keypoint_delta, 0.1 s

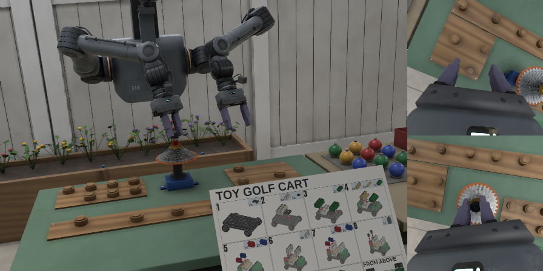R -120 393 1406, 25 88 -41, -85 0 -53, 25. L 97 398 1491, 22 88 -43, -89 0 -46, 68. Base. Camera 581, -2 28 96, 100 6 0

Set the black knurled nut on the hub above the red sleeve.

R500502500479499487521499513 B500500500
